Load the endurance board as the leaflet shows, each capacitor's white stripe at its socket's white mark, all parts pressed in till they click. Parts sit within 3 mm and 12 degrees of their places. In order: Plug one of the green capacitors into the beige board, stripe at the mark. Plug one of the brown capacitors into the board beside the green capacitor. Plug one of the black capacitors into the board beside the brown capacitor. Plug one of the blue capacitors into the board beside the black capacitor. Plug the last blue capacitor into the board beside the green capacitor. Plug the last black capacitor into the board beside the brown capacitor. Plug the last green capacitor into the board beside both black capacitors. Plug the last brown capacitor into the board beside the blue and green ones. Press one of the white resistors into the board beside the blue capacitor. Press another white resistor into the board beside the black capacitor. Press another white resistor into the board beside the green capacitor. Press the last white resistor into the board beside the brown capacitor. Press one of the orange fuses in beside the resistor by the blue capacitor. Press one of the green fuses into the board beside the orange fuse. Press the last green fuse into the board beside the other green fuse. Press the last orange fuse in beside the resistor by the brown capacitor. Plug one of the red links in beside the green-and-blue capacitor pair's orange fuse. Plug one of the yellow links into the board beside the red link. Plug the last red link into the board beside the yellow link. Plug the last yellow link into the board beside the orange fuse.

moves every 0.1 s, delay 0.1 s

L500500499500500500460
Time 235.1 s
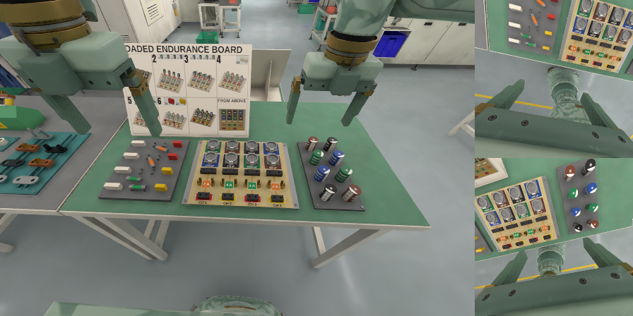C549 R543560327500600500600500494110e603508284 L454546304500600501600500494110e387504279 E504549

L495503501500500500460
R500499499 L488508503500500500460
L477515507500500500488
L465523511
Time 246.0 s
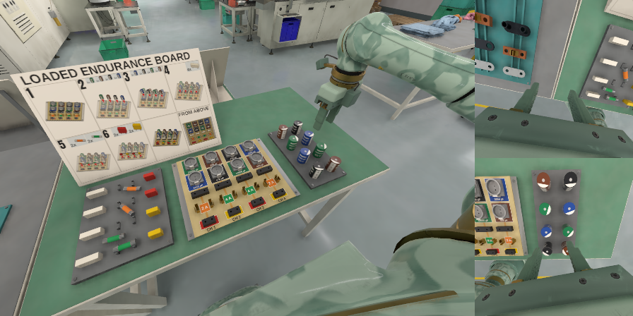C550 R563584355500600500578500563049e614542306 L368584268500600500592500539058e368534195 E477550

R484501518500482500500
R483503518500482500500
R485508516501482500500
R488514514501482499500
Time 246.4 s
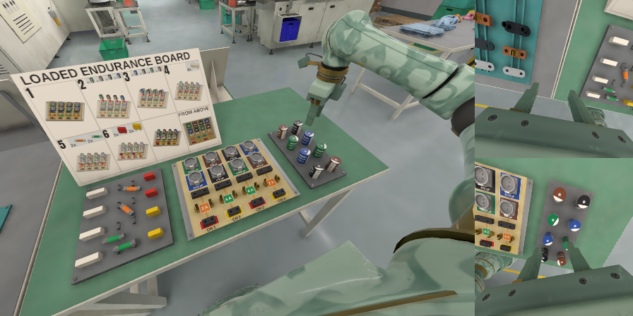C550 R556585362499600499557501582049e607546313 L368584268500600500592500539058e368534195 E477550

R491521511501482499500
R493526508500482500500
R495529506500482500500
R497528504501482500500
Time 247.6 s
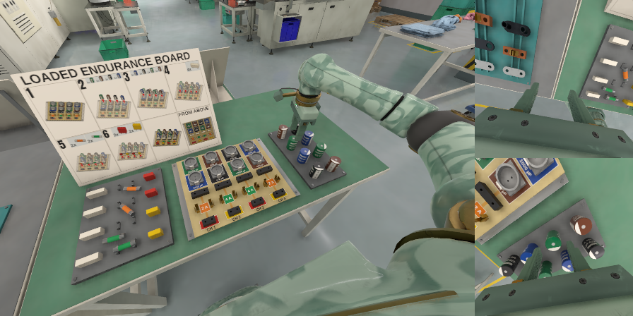C550 R552607368500600499494501600049e601558314 L368584268500600500592500539058e368534195 E477550

R501499499500500500500
hold
R500500500
R500500500
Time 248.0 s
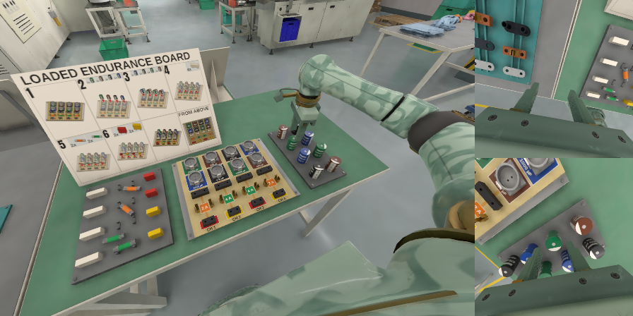C550 R552607368500600500494500600049e601558314 L368584268500600500592500539058e368534195 E477550

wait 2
R500504500
R500510500500501500500
R499519499
R499525499
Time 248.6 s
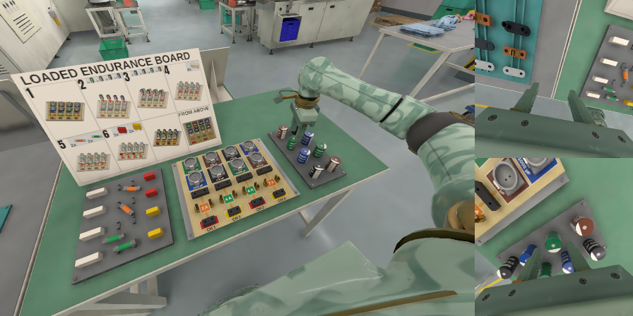C550 R552610368500600499495501600049e601560314 L368584268500600500592500539058e368534195 E477550

R500522500
R501515500
R501507500
hold
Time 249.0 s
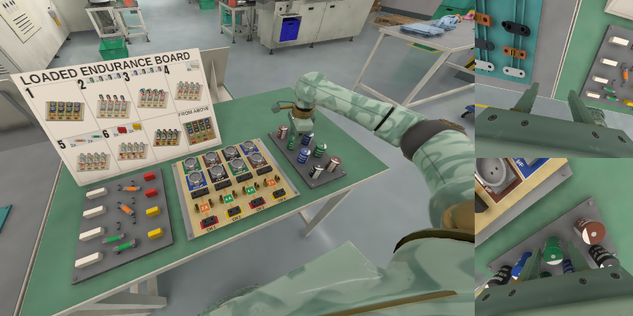C550 R552618367500600499495501600049e600563313 L368584268500600500592500539058e368534195 E477550

R500500500
R500500499500500500460
R500500499500500500460
R500499500500500500460
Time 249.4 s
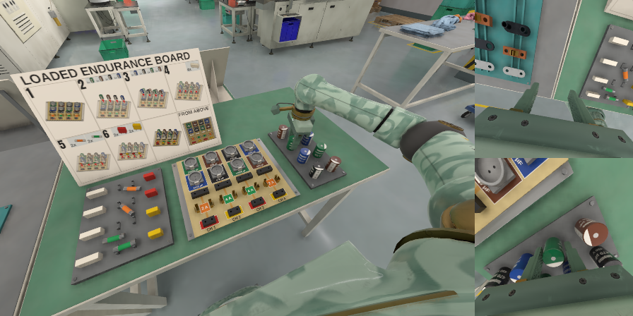C550 R551619367500600499495501600034e600563313 L368584268500600500592500539058e368534195 E477550

R500499500
hold
R500495499
R500490499500501500500
R498483499500504500500
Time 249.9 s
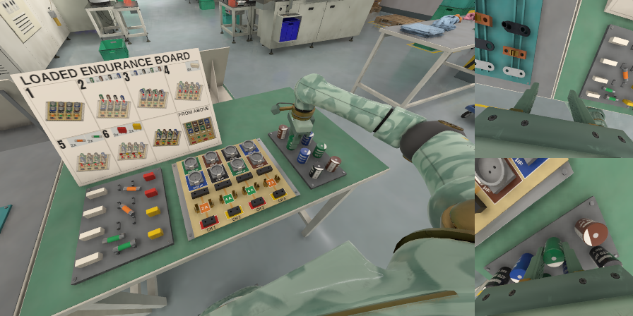C550 R551617367500600499495501600034e600562313 L368584268500600500592500539058e368534195 E477550

R493478498500508500500
R479479495500513500500
R463483491500516500500
R452488489500517500500
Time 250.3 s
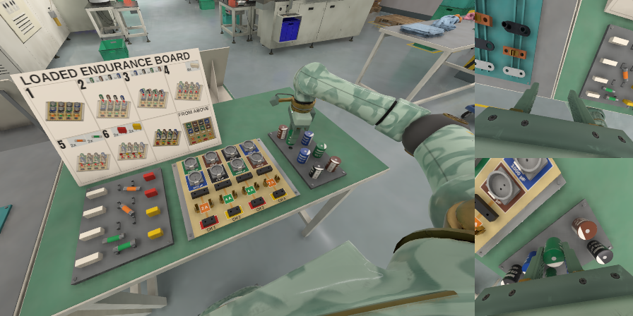C550 R545609366500600500510500600034e597559317 L368584268500600500592500539058e368534195 E477550

R448493488500517500500
R447497487500517500500
R447499487500517501500
R447499487500517501500
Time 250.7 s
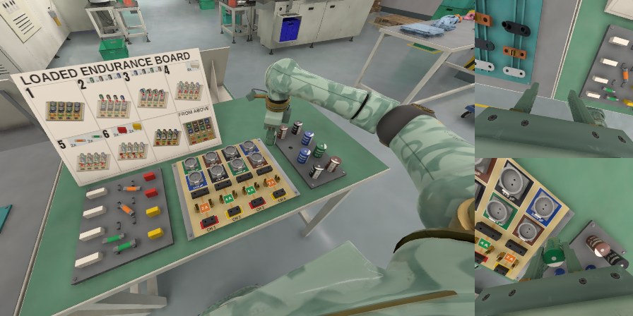C550 R523607361501600500534500594034e583559323 L368584268500600500592500539058e368534195 E477550

R446499487500517501500e460502511
R446499487500517501500e457502509
R446500487500517500500
R447499488500517500500
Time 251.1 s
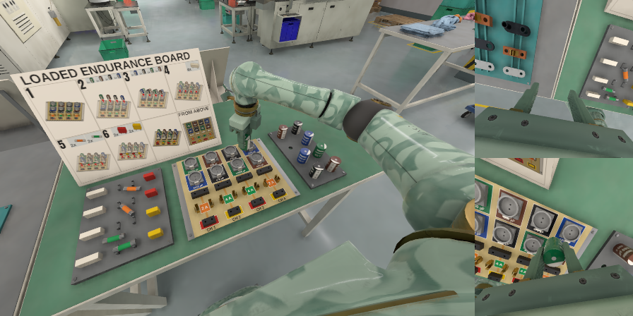C550 R500607355500600499557501582034e565559328 L368584268500600500592500539058e368534195 E477550

R447499487501517501500
R447499487501517501500
R447500488500517501500
R448501488500517501500
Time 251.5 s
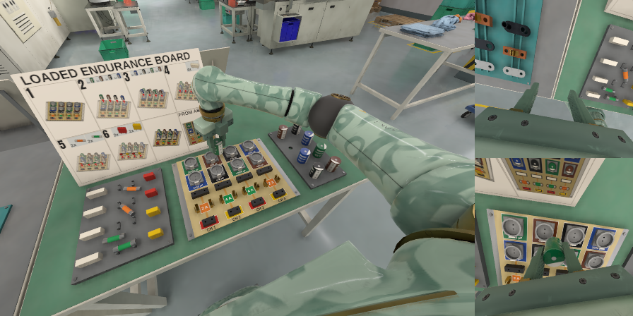C550 R477607350501600499576500565034e544556327 L368584268500600500592500539058e368534195 E477550

R452502489501517501500
R465503492501516501500
R480504495500515501500
R492504498500510501500
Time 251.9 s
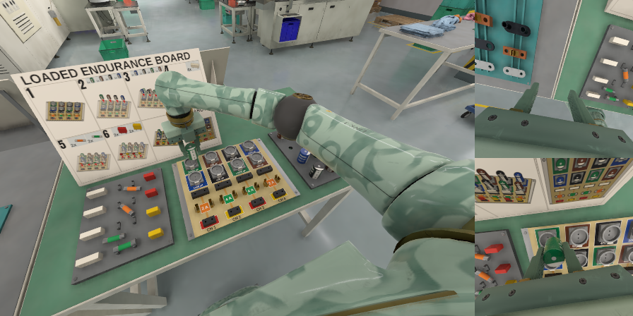C550 R460608345500600499589500545034e529555324 L368584268500600500592500539058e368534195 E477550

R498504500
R500502500
R501500499500500500500
R501500499
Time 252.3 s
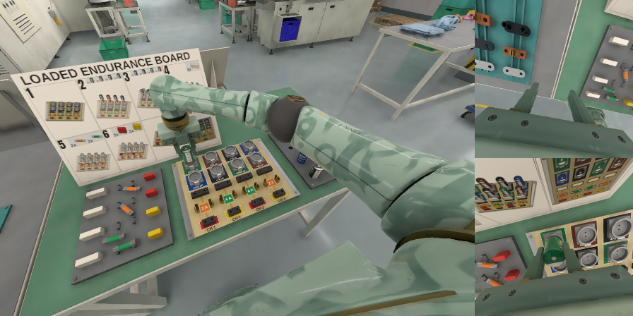C550 R458610345500600499592501539034e528555323 L368584268500600500592500539058e368534195 E477550

hold
hold
R500499500
hold
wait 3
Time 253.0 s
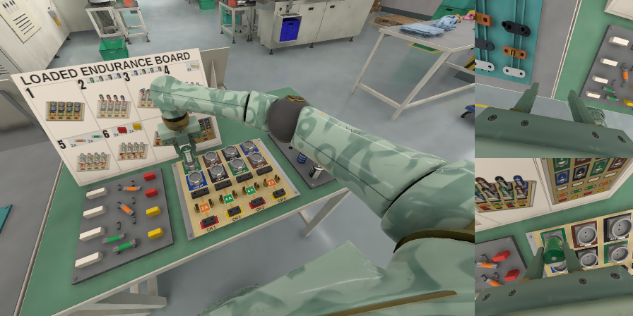C550 R458610345500600499592501539034e528555323 L368584268500600500592500539058e368534195 E477550

R501503499
R501507498
R501507498
R501506499501500500500
R501506500
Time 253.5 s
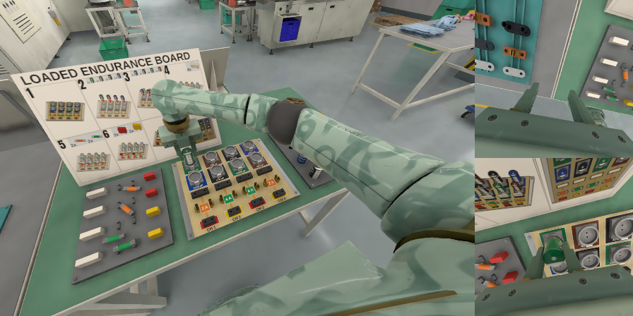C550 R459612345500600499592501539034e528557323 L368584268500600500592500539058e368534195 E477550

R501506500
R500506500
R500508500
R501510500
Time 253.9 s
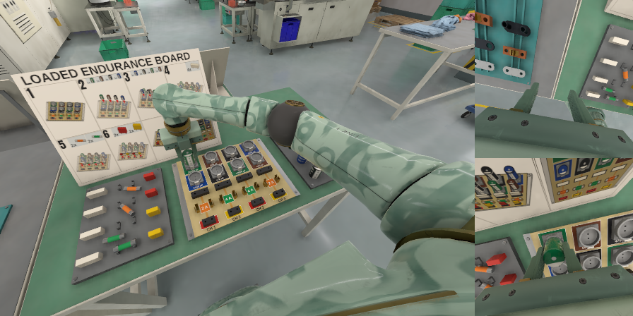C549 R458614345500600500592500539034e528558323 L368584268500600501592500539058e368534195 E477550

R501512500
hold
hold
R501504499
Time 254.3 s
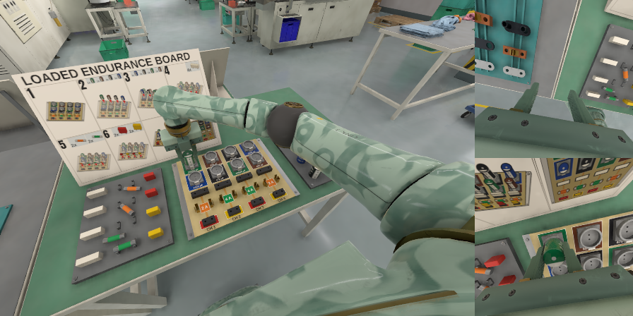C549 R458615345500600500592500539034e528559323 L368584268500600501592500539058e368534195 E477550

R501500499
R501498499
hold
R500497499
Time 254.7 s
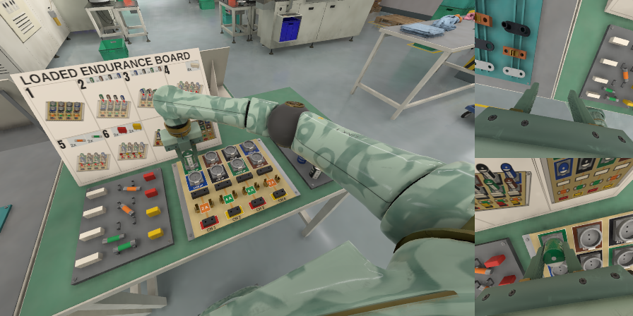C550 R459615345500600500592500539034e529558322 L368584268500600500592500539058e368534195 E477550

hold
hold
R501497499500500500515
hold
hold
